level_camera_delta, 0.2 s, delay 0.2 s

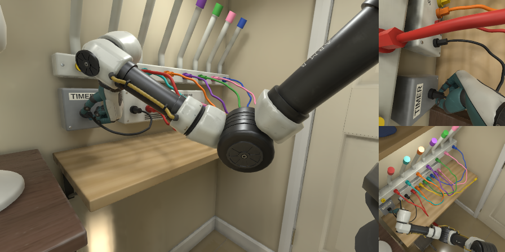R -278 77 503, -90 41 16, 43 73 53, 4, tips 14 35 125, 16 61 127, 6 45 63, -10 43 56, -22 42 51. Base. Camera 979, 1 20 98, 100 -3 0

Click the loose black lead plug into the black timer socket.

R496498503494508493496t503527489i504472488m500500500r500500500l500500500 B500500500
